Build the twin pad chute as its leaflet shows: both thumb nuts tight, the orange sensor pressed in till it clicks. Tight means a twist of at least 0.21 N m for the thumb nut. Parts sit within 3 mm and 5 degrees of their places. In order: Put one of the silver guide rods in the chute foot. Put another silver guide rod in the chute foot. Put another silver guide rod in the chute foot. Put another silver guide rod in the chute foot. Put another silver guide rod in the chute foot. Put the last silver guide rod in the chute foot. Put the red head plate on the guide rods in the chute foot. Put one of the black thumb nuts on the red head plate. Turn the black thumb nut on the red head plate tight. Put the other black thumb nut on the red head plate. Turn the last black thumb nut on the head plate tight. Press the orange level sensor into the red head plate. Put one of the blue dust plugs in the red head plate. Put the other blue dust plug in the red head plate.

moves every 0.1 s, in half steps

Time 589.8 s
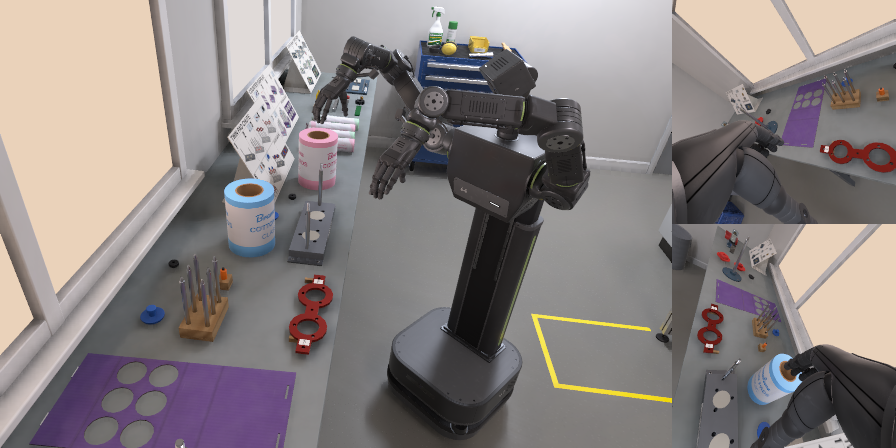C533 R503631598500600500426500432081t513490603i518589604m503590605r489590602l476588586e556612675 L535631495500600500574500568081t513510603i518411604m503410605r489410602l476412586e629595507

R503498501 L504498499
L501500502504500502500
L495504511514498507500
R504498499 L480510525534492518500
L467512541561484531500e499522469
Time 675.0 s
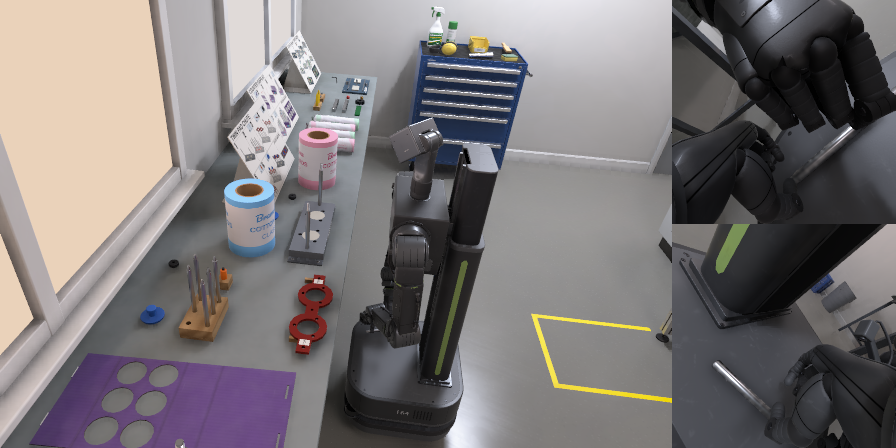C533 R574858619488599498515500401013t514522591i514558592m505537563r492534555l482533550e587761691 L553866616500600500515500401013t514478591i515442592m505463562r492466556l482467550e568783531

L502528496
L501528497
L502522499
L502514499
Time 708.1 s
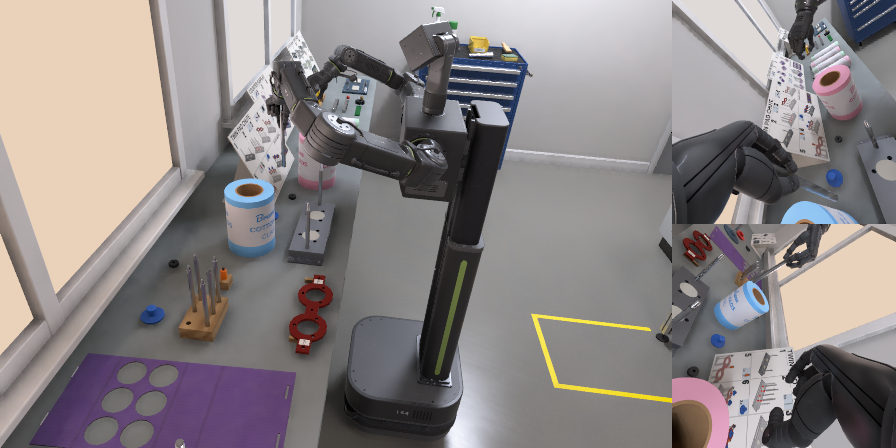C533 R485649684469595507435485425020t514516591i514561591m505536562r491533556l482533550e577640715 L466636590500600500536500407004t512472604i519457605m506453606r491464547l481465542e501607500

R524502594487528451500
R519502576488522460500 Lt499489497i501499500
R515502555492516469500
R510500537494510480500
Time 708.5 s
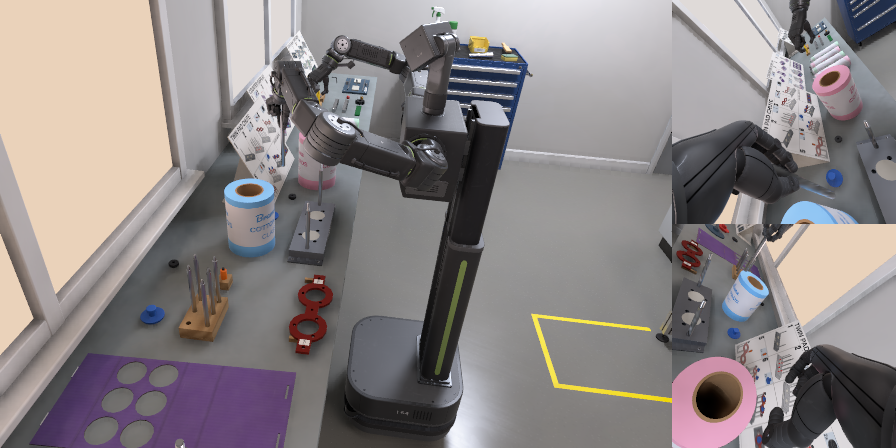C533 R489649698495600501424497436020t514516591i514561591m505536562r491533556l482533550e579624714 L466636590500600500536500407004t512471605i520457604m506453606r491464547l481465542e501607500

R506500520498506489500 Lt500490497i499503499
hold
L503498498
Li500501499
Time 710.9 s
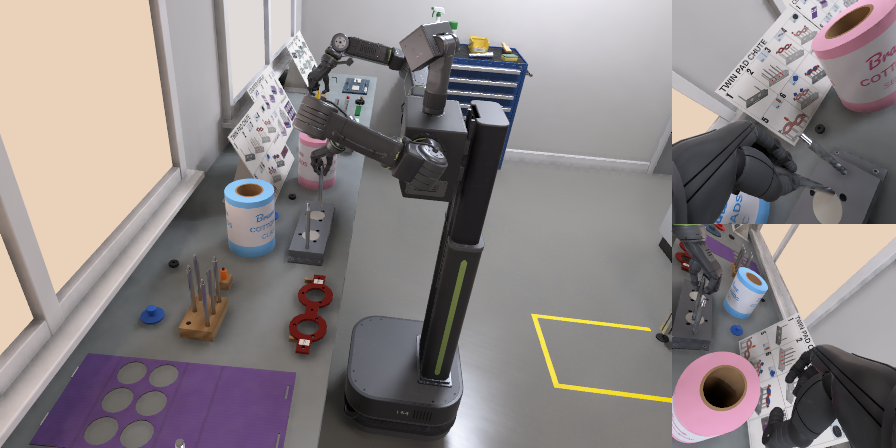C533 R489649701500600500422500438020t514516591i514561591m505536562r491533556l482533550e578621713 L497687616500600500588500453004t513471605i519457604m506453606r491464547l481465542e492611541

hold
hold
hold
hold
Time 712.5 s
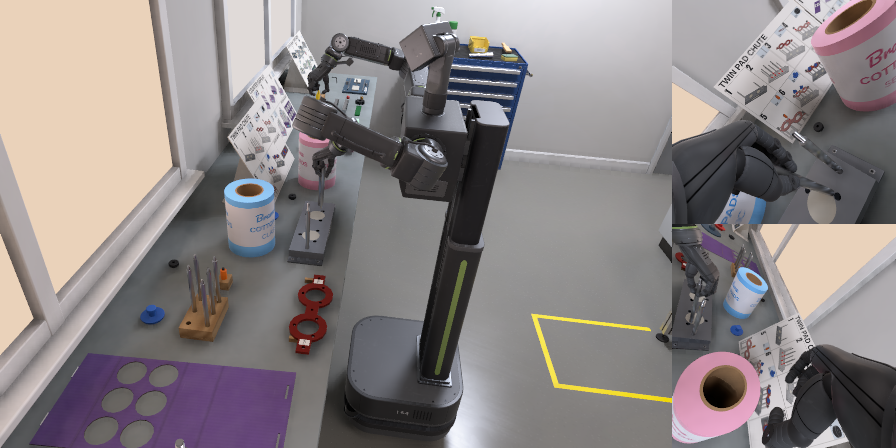C533 R489649701500600500422500438020t514516591i514561591m505536562r491533556l482533550e578621713 L498688617500600500590500456004t513471605i519457604m506453606r491464547l481465542e491612543

L506500498
L508500497
L508500497
Lt498490496i500501500m499508496
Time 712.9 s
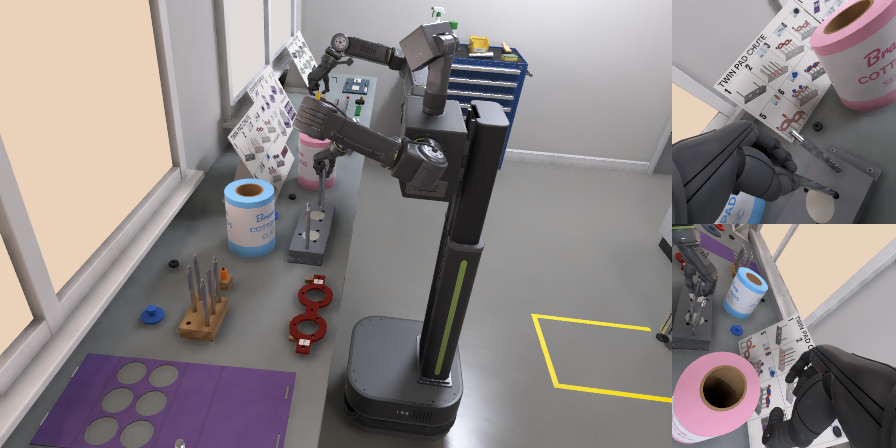C533 R489649701500600500422500438020t514516591i514561591m505536562r491533556l482533550e578621713 L498689617500600500590500456004t513471605i519457604m506453606r491464547l481465542e491612543

hold
L503498498
hold
hold
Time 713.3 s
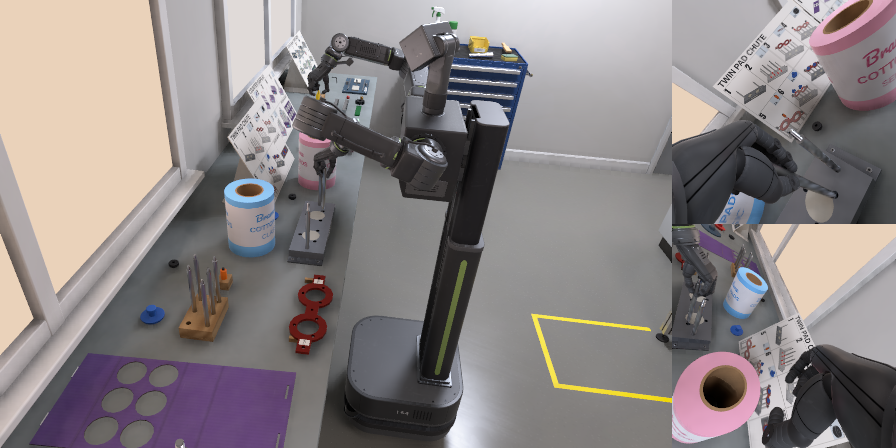C533 R489649701500600500422500438020t514516591i514561591m505536562r491533556l482533550e578621713 L499689617500600500590500456004t513471604i519457604m506453606r491464547l481465542e491612543

hold
hold
hold
L500502500
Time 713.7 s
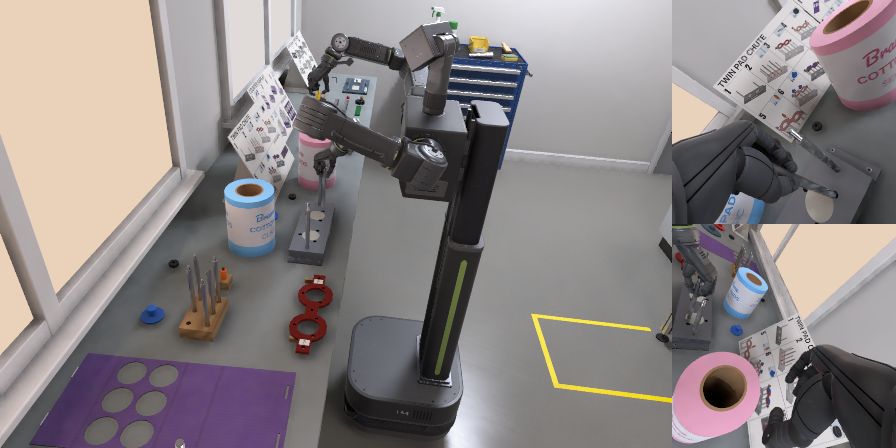C533 R489649701500600500422500438020t514516591i514561591m505536562r491533556l482533550e578621713 L499689617500600500590500456004t513471604i519457604m506453606r491464547l481465542e491612543

L498506501
L498510501
L500512500
L501514497
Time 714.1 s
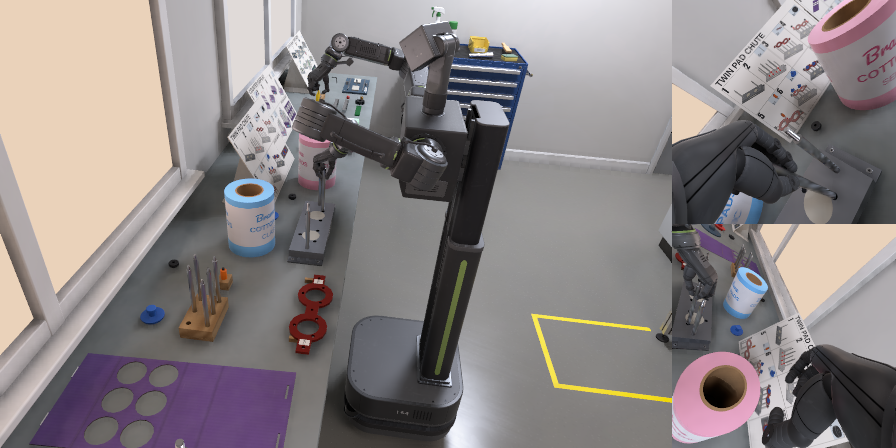C533 R489649701500600500422500438020t514516591i514561591m505536562r491533556l482533550e578621713 L498691617500600500590500456004t513471604i519457604m506453606r491464547l481465542e491613544

L501514497
L502514496
L502510499
L502506499
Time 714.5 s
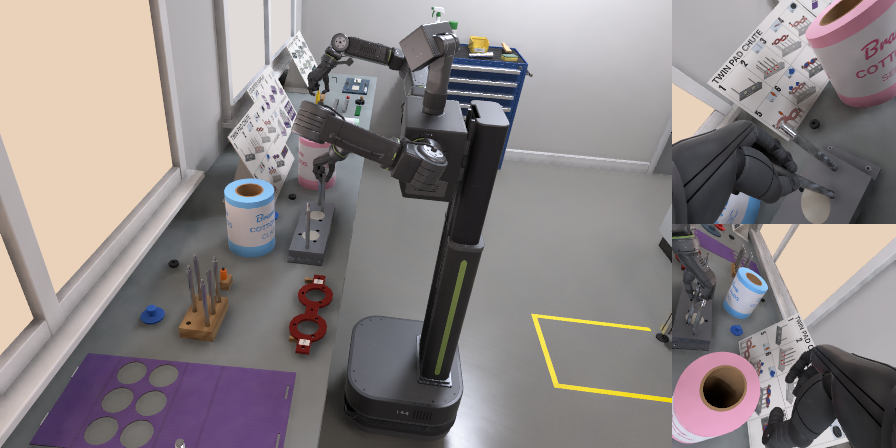C533 R489649701500600500422500438020t514516591i514561591m505536562r491533556l482533550e578621713 L498693617500600500590500456004t513471604i519457604m506453606r491464547l481465542e491615545

hold
hold
L502498496
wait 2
L504508495
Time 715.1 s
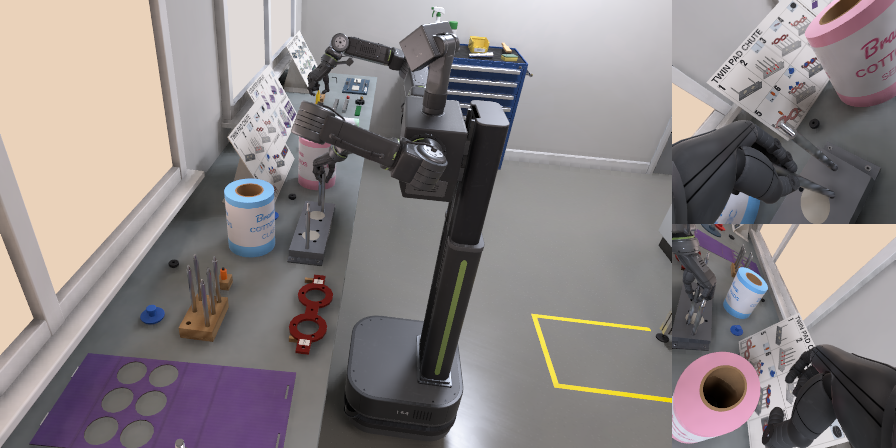C533 R489649701500600500422500438020t514516591i514561591m505536562r491533556l482533550e578621713 L498693617500600500590500456004t513471604i519457604m506453606r491464547l481465542e490615545

L507516496
L507524496
L505524497t499492498m499506498
L502516496t500497499m500502499
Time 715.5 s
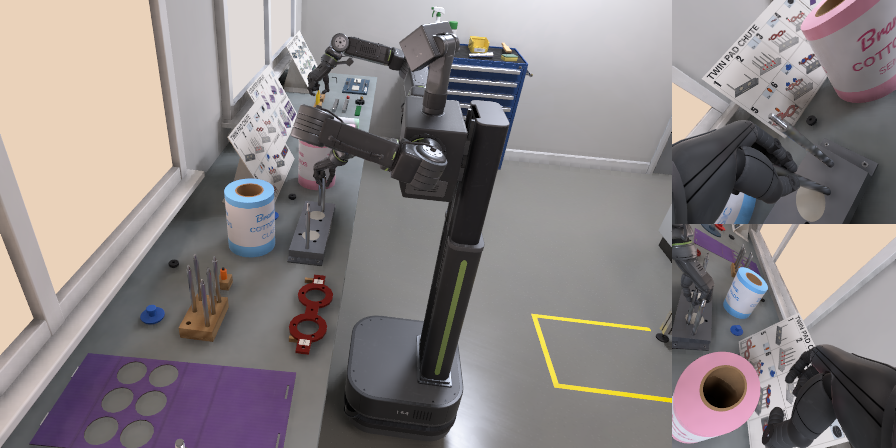C533 R489649701500600500422500438020t514516591i514561591m505536562r491533556l482533550e578621713 L499698617500600500590500456004t513471604i519457604m506452606r491464547l481465542e490618546

Lt500501500i500499500m500499500
Li500498500
Lt500502500i500497500m500498500
Lt500502500i500497500m500498500
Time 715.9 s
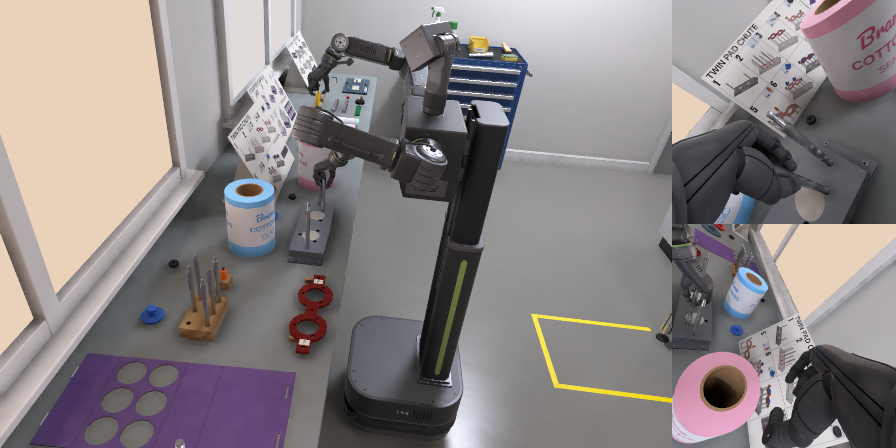C533 R489649701500600500422500438020t514516591i514561591m505536562r491533556l482533550e578621713 L499698617500600500590500456008t513473605i519455604m506450606r491464547l481465542e490619546

L502500499t500506500i500492501m500493500r500501501l500500501
Lt500507500i500490501m500492499r500500503l501502502
Lt500504500r500502505l500501503
Li501495500r500501503l501501505
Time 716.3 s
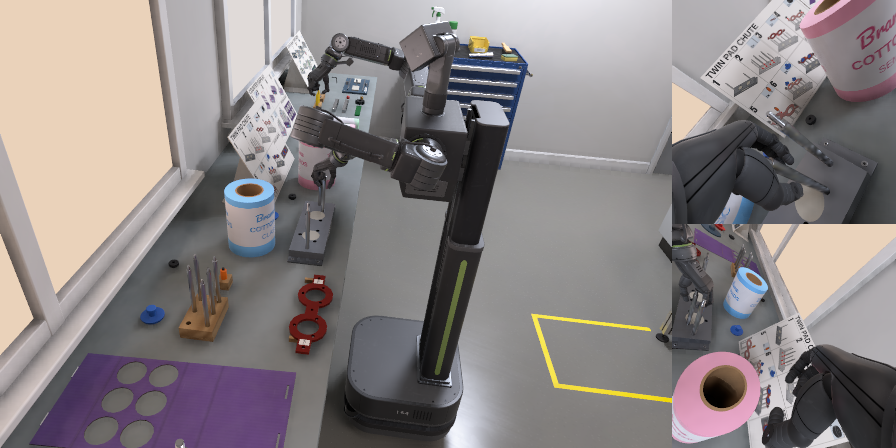C533 R489649701500600500422500438020t514516591i514561591m505536562r491533556l482533550e578621713 L499698617500600500590500456023t513479605i519445605m506443605r491465551l482466545e490619546

Lm500499500r501502503l500501504
Lr501501503
Li500499500l501501502
Lr500500502
Lr499500502l500500502
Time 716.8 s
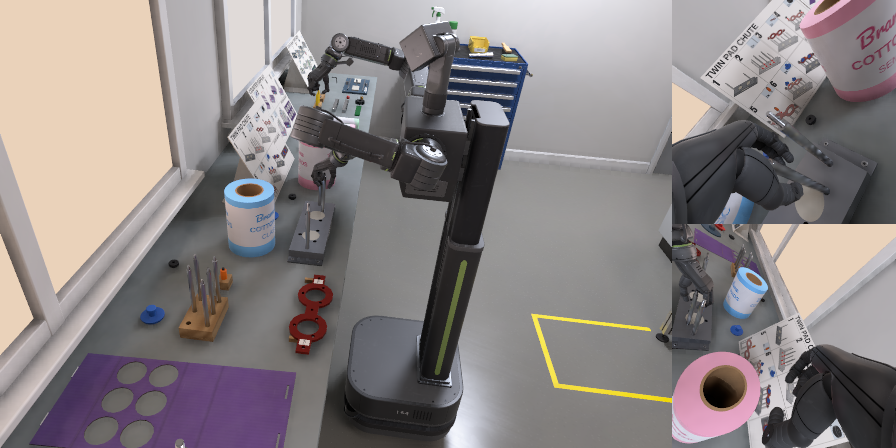C533 R489649701500600500422500438020t514516591i514561591m505536562r491533556l482533550e578621713 L499698617500600500590500456024t513479605i520443605m506442605r492467555l482468550e490619546

hold
hold
L501490497
L501476497e505480497
L501452497e508462487
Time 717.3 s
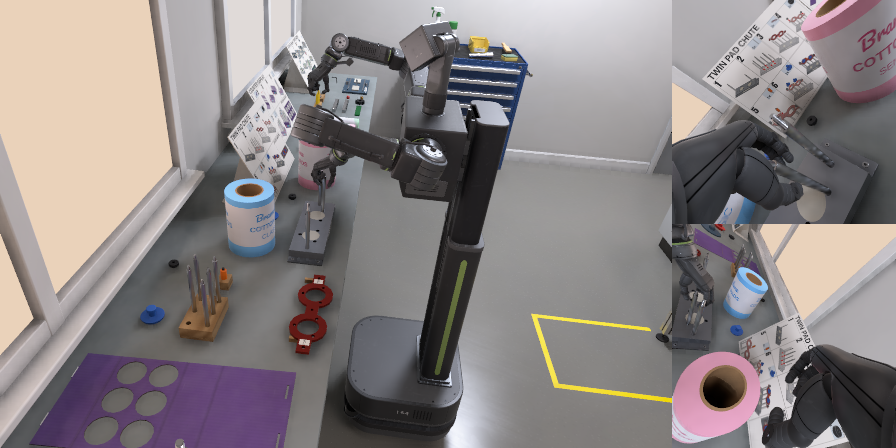C533 R489649701500600500422500438020t514516591i514561591m505536562r491533556l482533550e578621713 L499696617500600500590500456024t513479605i520443605m506442605r491467556l482467550e490618545

L501428497e513452484
L501408494e523428477
L497398488500498500500e533410471
L485414467500494500500e531424453
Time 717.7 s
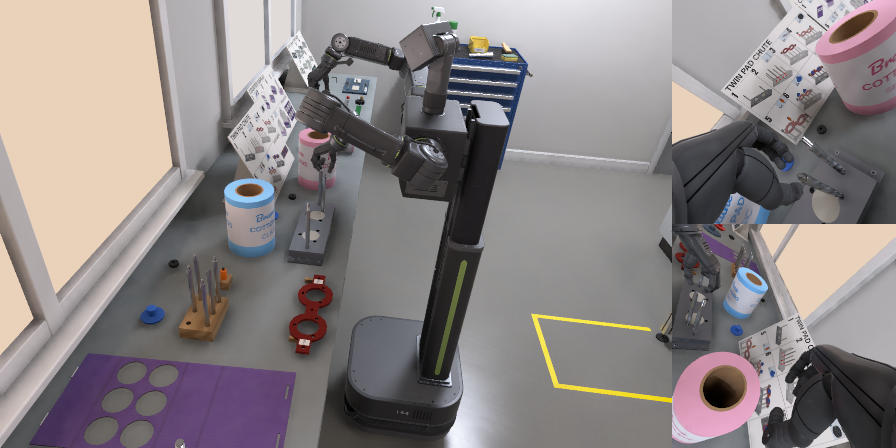C533 R489649701500600500422500438020t514516591i514561591m505536562r491533556l482533550e578621713 L498681616500600500590500456024t513479605i520443605m506442605r491467556l482467550e493606542

L470438443500490500500e521450431
L452464412500484500500e514478405
L436480389500480500500e512494387
L428492373500476500500e516504372
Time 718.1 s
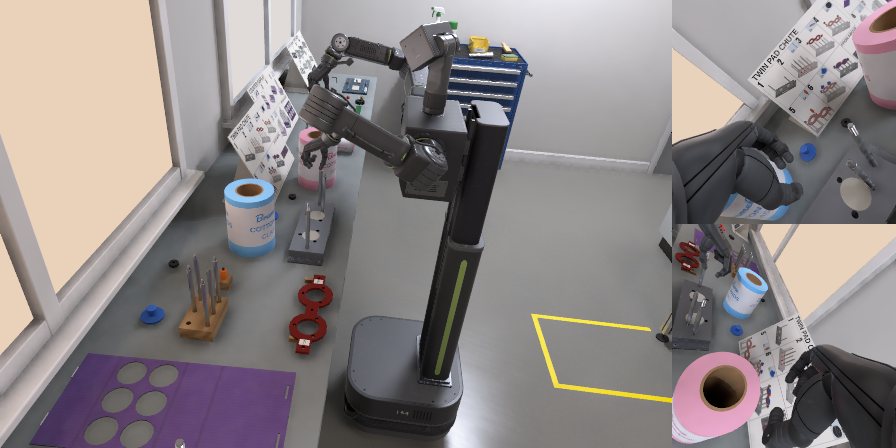C533 R489649701500600500422500438020t514516591i514561591m505536562r491533556l482533550e578621713 L489674601500600500594500465024t513479605i520443605m506442605r491467556l482467550e496600527

L422494364500474500500e526512368
L416496352500470500500e537520363
L409496340498466501500e547526361
L404496329498462501500e554540364
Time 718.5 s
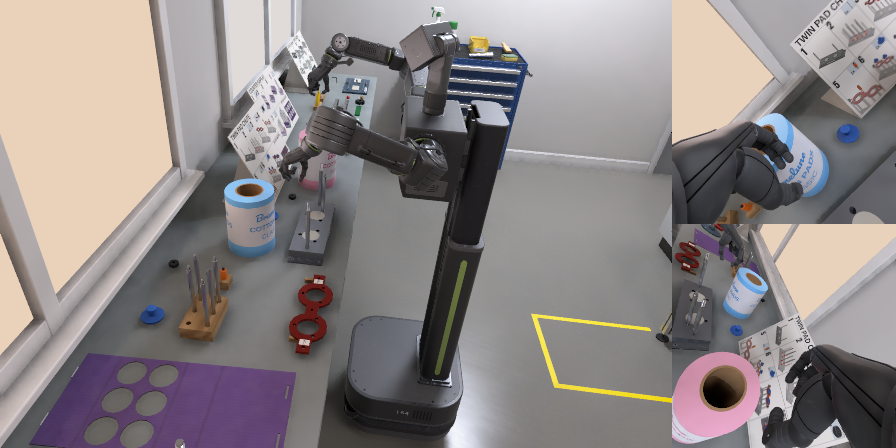C533 R489649701500600500422500438020t514516591i514561591m505536562r491533556l482533550e578621713 L474674576500600501598500482024t513479605i520443605m506442605r491467556l482467550e502603503

L400498324497458499500
L404500329497456499500
L408502335498456501500
L406502337498456501500e545536437
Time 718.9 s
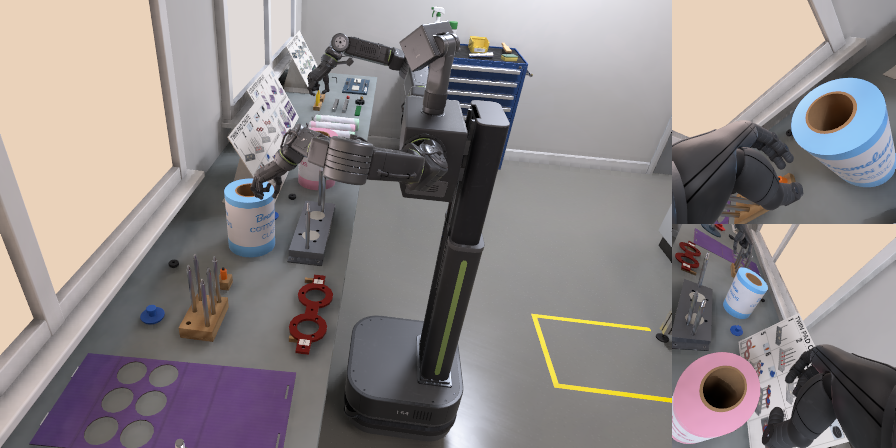C533 R489649701500600500422500438020t514516591i514561591m505536562r491533556l482533550e578621713 L457673548500600501600500507024t513479605i520443605m506442605r491467556l482467550e512611483

L402504330498458501500e539532450
L399506325498462501500e531536460
L400508324498468501500e521546467
L406510332497474502500e511548476
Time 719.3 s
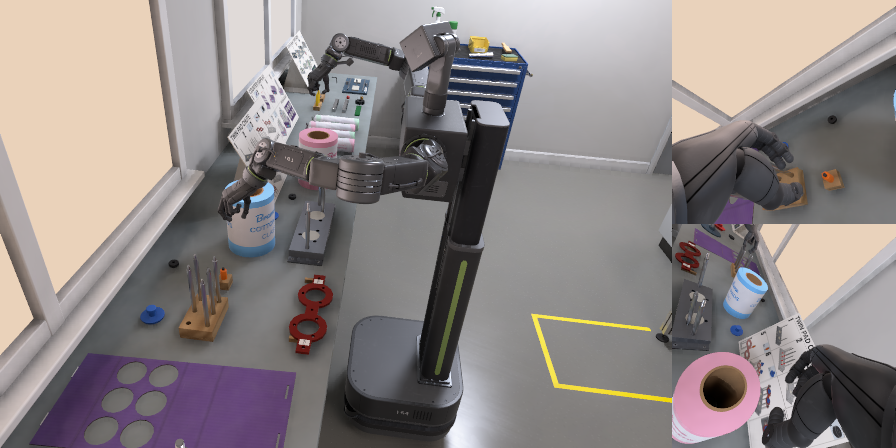C533 R489649701500600500422500438020t514516591i514561591m505536562r491533556l482533550e578621713 L439674519501600502596499528024t513479605i520443605m506442605r491467556l482467550e518617475

L414512344497480502500e499538488
L420512357497484502500e493522500
L427510368497486502500
L437508386497488502500
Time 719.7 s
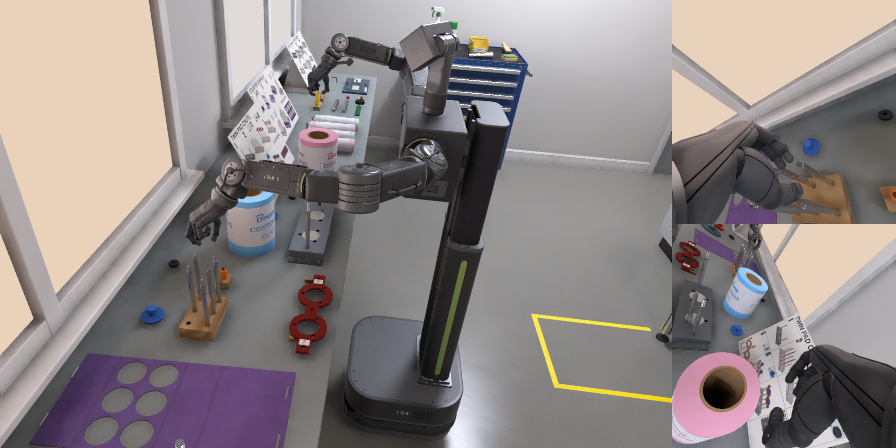C533 R489649701500600500422500438020t514516591i514561591m505536562r491533556l482533550e578621713 L425676495501600501593499536024t513479605i520443605m506442605r491467556l482467550e517622474

L448506407
L463504433498494501500
L476502456
L487502477498496501500
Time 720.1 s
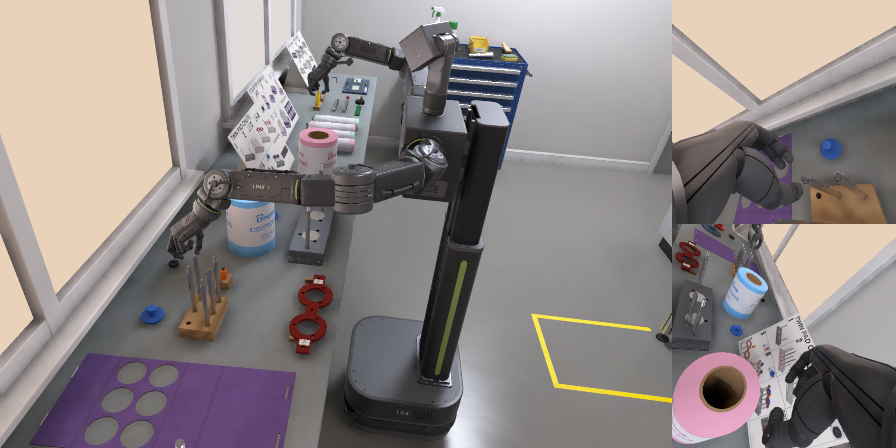C533 R489649701500600500422500438020t514516591i514561591m505536562r491533556l482533550e578621713 L419677484501600501592499540024t513479605i520443605m506442605r491467556l482467550e514624476

hold
hold
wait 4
L503500501
hold
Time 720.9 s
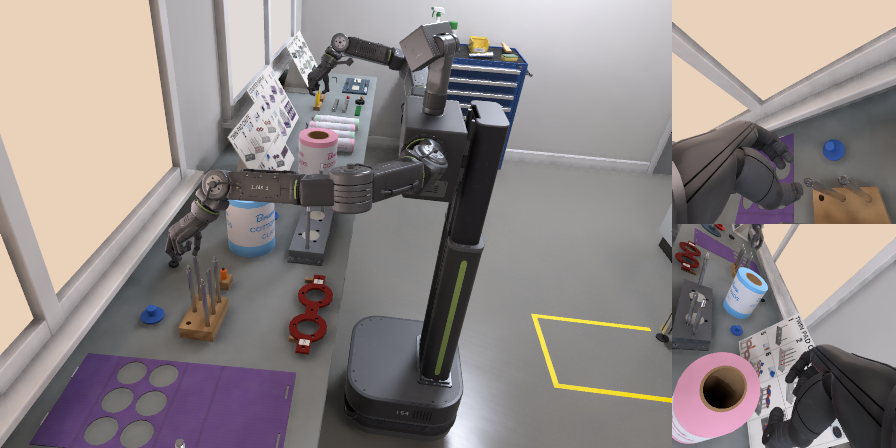C533 R489649701500600500422500438020t514516591i514561591m505536562r491533556l482533550e578621713 L418678484500600500592500540024t513479605i520443605m506442605r491467556l482467550e513624476

hold
hold
L503506501
L501516502
L501532502
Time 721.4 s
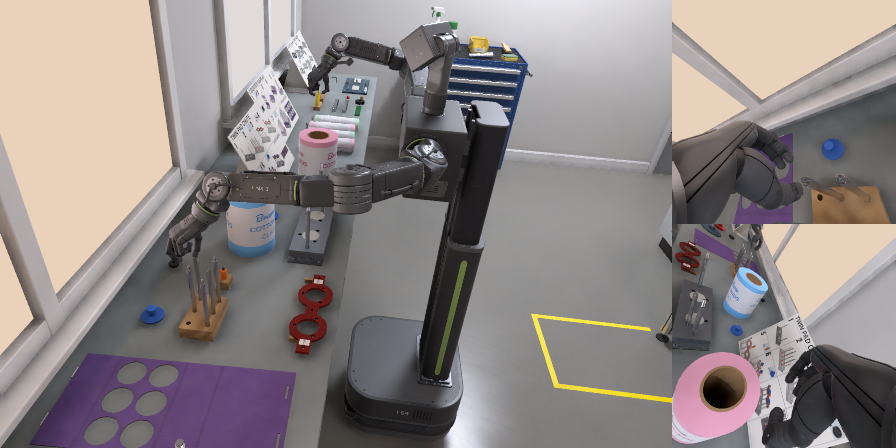C533 R489649701500600500422500438020t514516591i514561591m505536562r491533556l482533550e578621713 L418679484500600500592500540024t513479605i520443605m506442605r491467556l482467550e513625476

L501546502
L502558499
L502564499
L502564499
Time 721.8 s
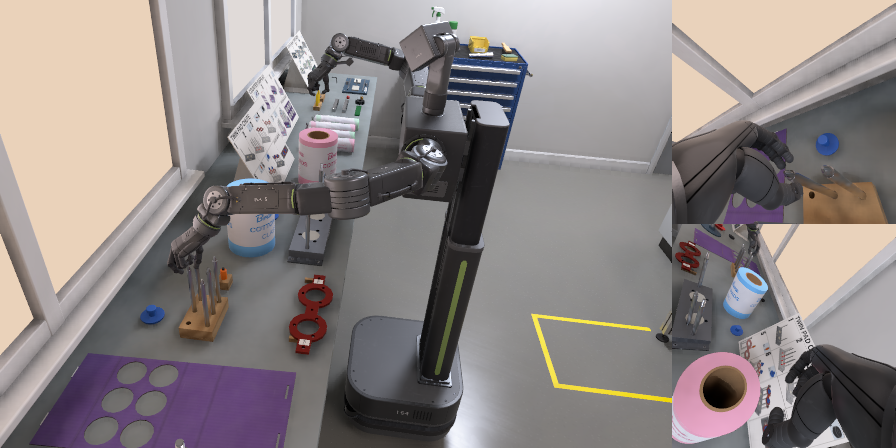C533 R489649701500600500422500438020t514516591i514561591m505536562r491533556l482533550e578621713 L418689484501600500591499540024t513479605i520443605m506442605r491467556l482467550e512628477

L503560501
L504546499
L504532499
L503518498
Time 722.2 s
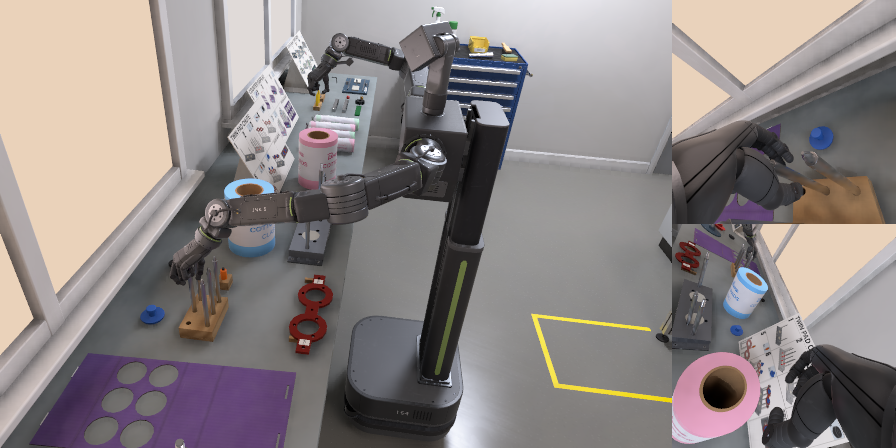C533 R489649701500600500422500438020t514516591i514561591m505536562r491533556l482533550e578621713 L418697484501600500591499540024t513479605i520443605m506442605r491467556l482467550e511632477

hold
hold
Lt500497500i500502500m500503500
Lt500495500i500504500m500505500
Li500504500
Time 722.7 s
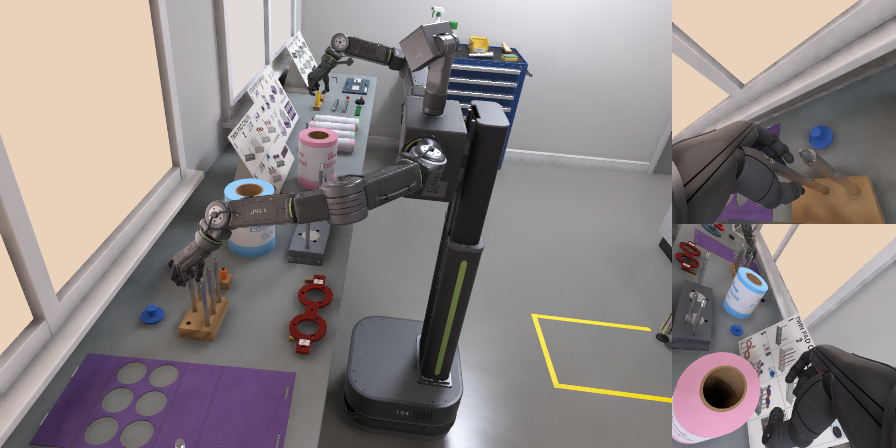C533 R489649701500600500422500438020t514516591i514561591m505536562r491533556l482533550e578621713 L418698484500600500591500540019t513477605i520445605m506445605r491467556l482467550e511632478

Lt499495500i500504500m500505500
Lt499495500i500504500m500505500
Lt500495500i500504500m500505500
Lt500495500i500505500m500505500
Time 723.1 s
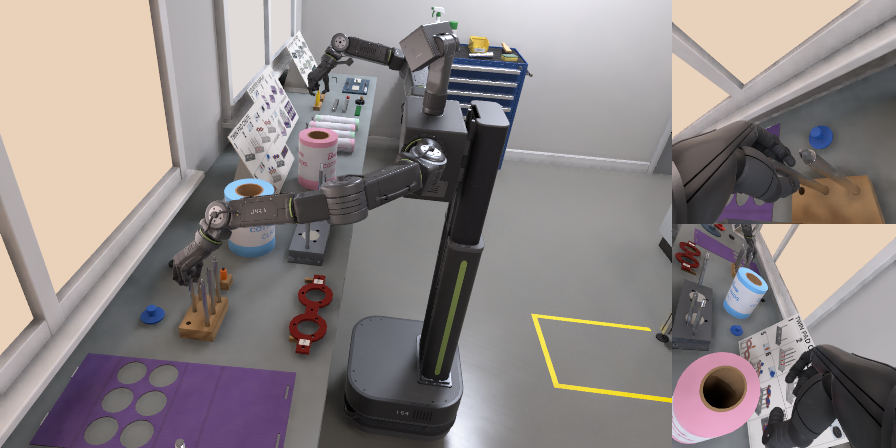C533 R489649701500600500422500438020t514516591i514561591m505536562r491533556l482533550e578621713 L418698484500600500591500540009t512471605i520449605m506450605r491467556l482467550e511632478

Lt500500499i500505500m499501500
Lt500500499i500505500
Lt500495499i500501500m499503499
Lt501489498i499501499m500505498r500499498l501500498
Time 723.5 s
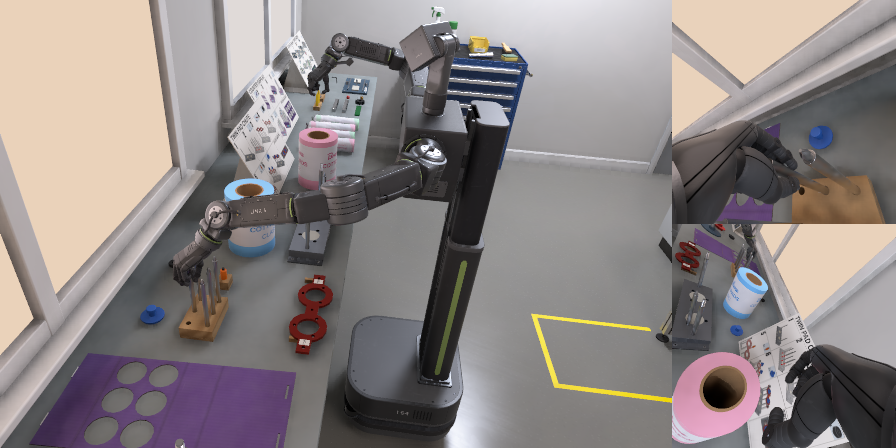C533 R489649701500600500422500438020t514516591i514561591m505536562r491533556l482533550e578621713 L418698484500600500591500540007t512472605i520453606m505452606r491467556l482467550e511632478

Lt501490498m500504499r500500497
Li499503498m500504498
Lm500505498r500500498l501500498
Lt501492497r500500498
Li499504499r500500498l501500498
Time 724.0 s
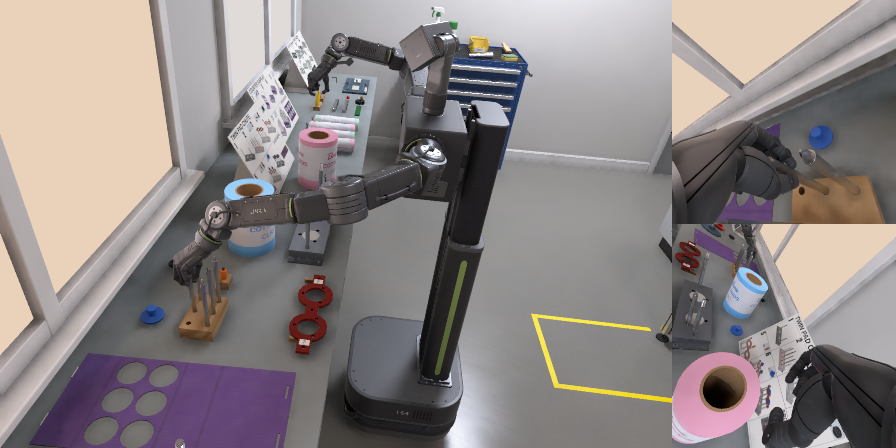C533 R489649701500600500422500438020t514516591i514561591m505536562r491533556l482533550e578621713 L418698484500600500591500540005t513469604i520452605m505452606r491467552l483467547e511632478

Lr500500498l500500498
Lr500500498
Lt501491497r500500498l500500498
L503494501r500499498l500499498
L503486501m500506497
L503472501t501490497i499505498r500499498
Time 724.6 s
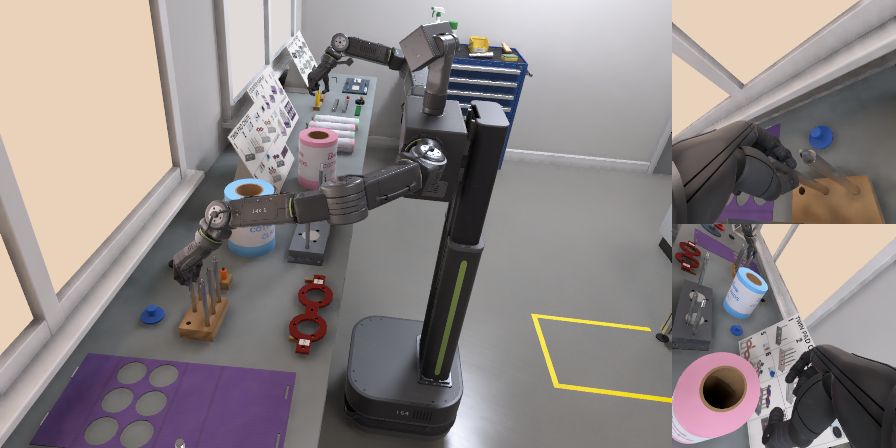C533 R489649701500600500422500438020t514516591i514561591m505536562r491533556l482533550e578621713 L418697484500600500591500540005t513469604i520452605m505452606r492466549l482467544e511632477

L503452501l500499499
L503430501m499506497r500499499
L502408499r500499499
L502384499t501489496l500499499
